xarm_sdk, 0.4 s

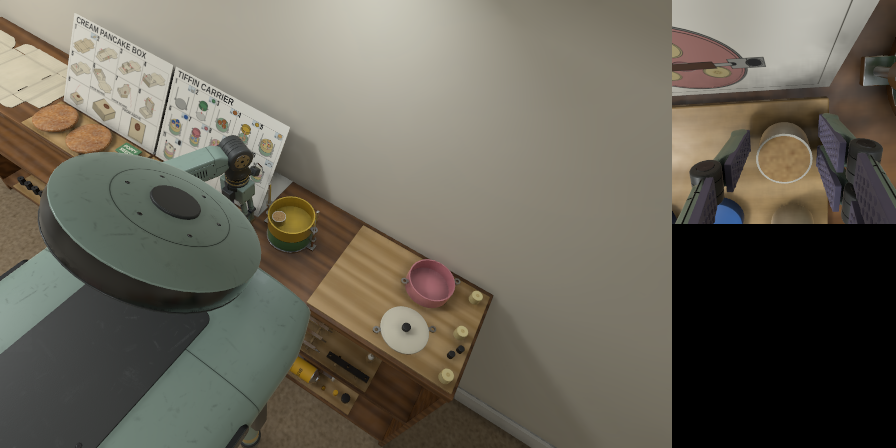R 544 253 35, 0 0 -100, -5 -100 0, 52. Base. Camera -34 -275 1037, 57 21 -79, 52 -84 15
arm.set_servo_cartesian([544.4, 253.4, 35.4, 179.8, 0.0, -3.1])
arm.set_gripper_position(367)
base.move(0.0, 0.0, 0.0)

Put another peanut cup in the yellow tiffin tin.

arm.set_servo_cartesian([544.3, 253.5, 35.3, 179.8, 0.0, -3.1])
arm.set_gripper_position(254)
